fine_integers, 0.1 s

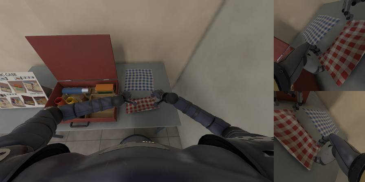R 454 -174 46, 3 -1 -100, 91 41 2, 45, tips 15 17 124, 23 77 126, 6 77 125, -10 41 65, -22 40 59. L 454 53 47, 0 0 -100, -96 29 0, 45, tips 15 -17 124, 24 -77 126, 6 -77 125, -10 -40 66, -21 -39 60. Base. Head -3 58. Camera 119 -4 727, 53 -3 -85, -5 -100 0
45361,-17355,4642,16882,26092,92,4492,1508,1698,12398,2347,7676,12555,640,7705,12535,-1013,4079,6525,-2181,3985,5901,45433,5344,4661,-18688,25222,-17,4544,1506,-1670,12448,2356,-7714,12591,645,-7713,12521,-983,-4044,6605,-2133,-3918,5981,0,0,0,-526,10134

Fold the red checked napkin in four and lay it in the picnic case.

44414,-16683,5185,15106,26941,136,4493,1519,1667,12398,2344,7635,12552,636,7714,12531,-1007,3982,6601,-2120,3937,5954,45899,4609,5228,-17150,26298,-9,4590,1512,-1630,12449,2402,-7809,12522,645,-7671,12563,-985,-4055,6555,-2085,-3955,5922,-2,0,3,-525,10108
